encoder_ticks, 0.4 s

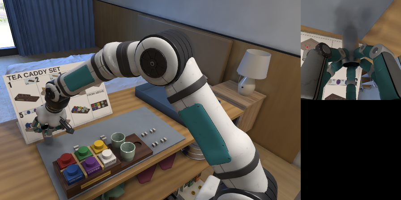R joints -6 36 88 1 26 -37, 778 76 102, 50 5 -87, 63 66 40, 28, tips 0 -19 145, 20 -5 146, 15 18 147, -13 19 146, -21 -8 146. Torso joints 604. Camera 89 378 651, 48 -72 -51, -80 -59 8
1981,2453,3055,2055,2343,1631,28,0,-19,145,20,-5,146,15,18,147,-13,19,146,-21,-8,146,604

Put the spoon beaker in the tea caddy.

2011,2330,3123,2088,2396,1575,14,0,-1,135,-8,2,127,-7,-6,125,4,-6,128,5,5,127,604
